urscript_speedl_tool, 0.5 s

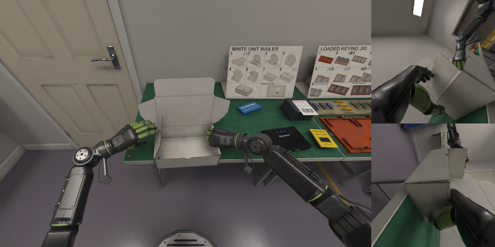R 123 552 416, -12 71 70, -99 -14 -4, 5, tips 12 35 124, 21 53 125, 4 56 125, -13 58 122, -28 60 109. L -146 477 372, 63 51 59, -60 80 -4, 81, tips 15 1 124, 21 -96 125, 4 -94 125, -12 -94 122, -27 -95 107. Base. Head 0 47. Camera 585, 0 73 68, 100 0 0

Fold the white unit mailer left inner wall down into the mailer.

speedl(in_tool([0.000, 0.000, 0.000, 0.00, 0.00, 0.00]), a=5) # right
rq_move(255) # right
set_thumb([0.000, 0.000, 0.000]) # right
set_index([0.000, 0.000, 0.000]) # right
set_middle([0.000, 0.000, 0.000]) # right
set_ring([0.000, 0.000, 0.000]) # right
set_little([0.000, 0.000, 0.000]) # right
speedl(in_tool([0.041, 0.000, 0.091, -0.48, -0.29, 0.36]), a=5) # left
rq_move(112) # left
set_thumb([0.001, -0.027, 0.000]) # left
set_index([-0.002, 0.022, 0.002]) # left
set_middle([0.000, 0.013, 0.000]) # left
set_ring([0.000, 0.007, 0.000]) # left
set_little([0.000, 0.006, 0.003]) # left
set_base([0.000, 0.000, 0.002])
set_head([0.00, 0.00])
